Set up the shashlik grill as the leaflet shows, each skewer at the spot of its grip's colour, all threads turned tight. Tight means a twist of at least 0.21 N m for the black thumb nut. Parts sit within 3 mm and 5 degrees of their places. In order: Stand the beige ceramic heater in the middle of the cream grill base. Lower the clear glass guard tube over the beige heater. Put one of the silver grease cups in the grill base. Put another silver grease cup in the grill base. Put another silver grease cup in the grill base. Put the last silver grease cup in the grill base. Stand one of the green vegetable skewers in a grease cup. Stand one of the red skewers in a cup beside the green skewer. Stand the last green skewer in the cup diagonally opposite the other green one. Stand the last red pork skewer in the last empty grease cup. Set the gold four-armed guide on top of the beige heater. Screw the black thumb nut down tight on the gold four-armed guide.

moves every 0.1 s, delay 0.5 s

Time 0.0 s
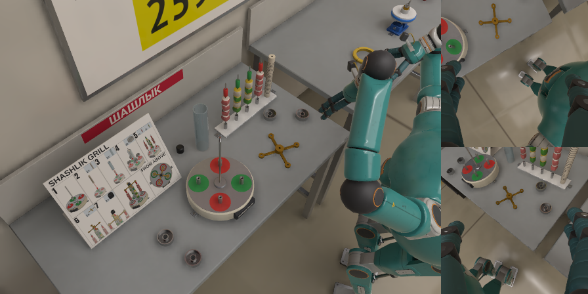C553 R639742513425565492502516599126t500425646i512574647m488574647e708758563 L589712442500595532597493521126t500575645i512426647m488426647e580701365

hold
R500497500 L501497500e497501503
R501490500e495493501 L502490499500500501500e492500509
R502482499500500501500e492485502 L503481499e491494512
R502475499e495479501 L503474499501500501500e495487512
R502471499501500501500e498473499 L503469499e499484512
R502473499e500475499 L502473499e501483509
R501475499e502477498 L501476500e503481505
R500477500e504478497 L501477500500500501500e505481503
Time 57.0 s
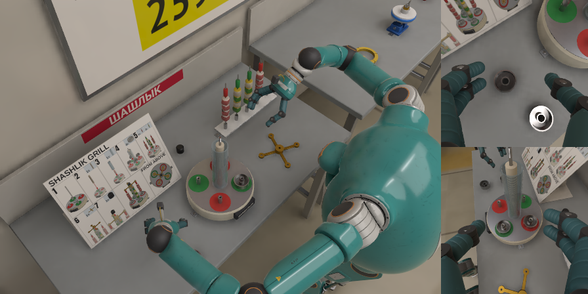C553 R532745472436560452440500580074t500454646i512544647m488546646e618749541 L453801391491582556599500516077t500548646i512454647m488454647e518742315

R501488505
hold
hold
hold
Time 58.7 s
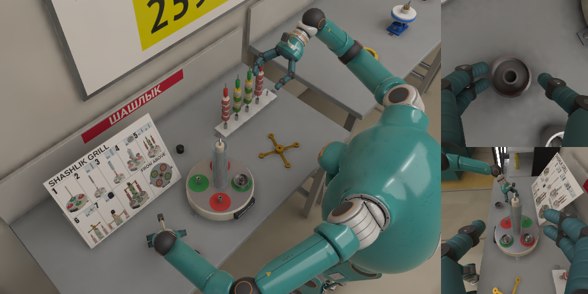C553 R535721482438547437429500570074t500454646i512544647m488546646e619746542 L451826393487587548596500526065t500541645i512459647m488459647e515753322

Lt500495500i500505500m500505500
Lt500495500i500505500m500505500
Lt500495500i500505500m500505500
Lt500495500i500505500m500505500
Lt500495500i500505500m500505500
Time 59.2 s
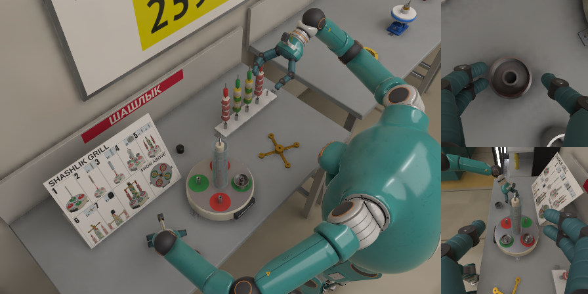C553 R535721482438547437429500570074t500454646i512544647m488546646e619746542 L451826393487587548596500527064t500541646i512460647m488460647e515753322

Lt500495500i500505500m500505500
Lt500499500i500506500m500501500
Lt500501500i500506500
Li500506500
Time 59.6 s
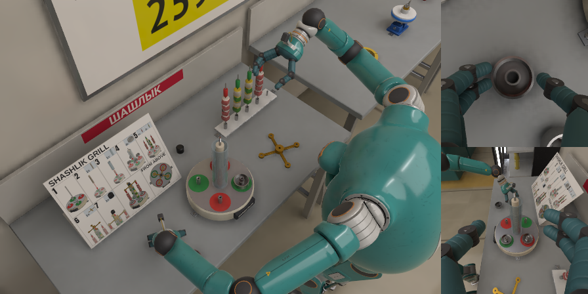C553 R535721482438547437429500570074t500454646i512544647m488546646e619746542 L451826393487587548596500527053t500536646i512465647m488465647e515753322

Li500506500
Lt500499500i500501500
Lt500494499i500504499m500505499
Lt500493499
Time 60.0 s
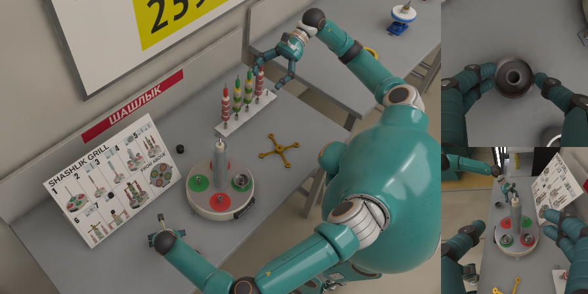C553 R535721482438547437429500570074t500454646i512544647m488546646e619746542 L451826393487587548596500527048t500534646i512471647m488466647e515753322

Lt500493499i500505498m500505499
Lm500506499
Lt500494499i500503499m500507499
Lt500494499i500503500m500508499
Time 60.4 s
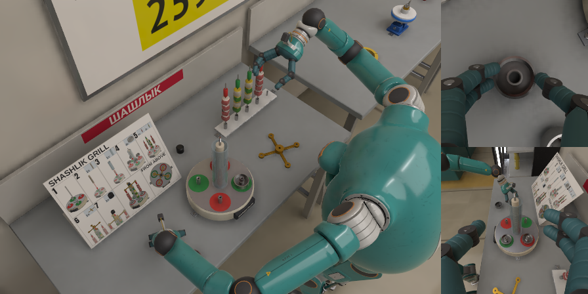C553 R535721482438547437429500570074t500454646i512544647m488546646e619746542 L451826393487587548596500527047t500534646i512474647m488467647e515753322

Lt500495499i500503500
Lt500501500i500496501m500502500
Lt500510501i500485501m500494500
Lt500516501i500478501m500489500
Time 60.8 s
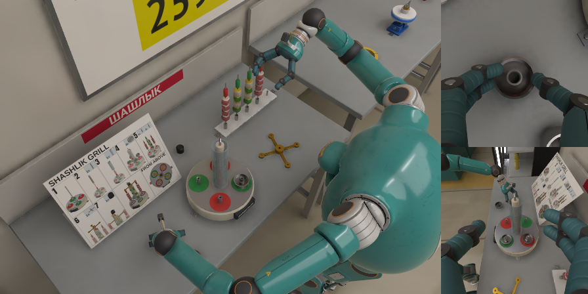C553 R535721482438547437429500570074t500454646i512544647m488546646e619746542 L451825393487587548596500527038t500529645i512479645m488468647e515753322

Lt500517501i500481501m500489500
Lt500514500i500488500
Lt500506500
Lt500501500
Lt500498500
